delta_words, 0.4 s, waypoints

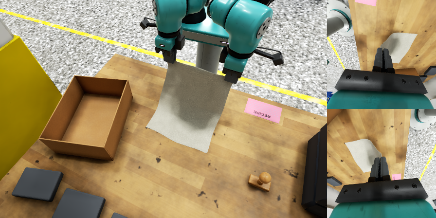R -4 480 554, 0 100 0, 46 0 89, 2. L 189 479 451, 0 100 0, -46 0 -89, 2. Camera 671, -4 82 58, 100 5 0

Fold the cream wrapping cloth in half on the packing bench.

R right 7 up 101 away 22 tipaway 0 close 2 L right 7 up 102 away 22 tipaway 0 close 2
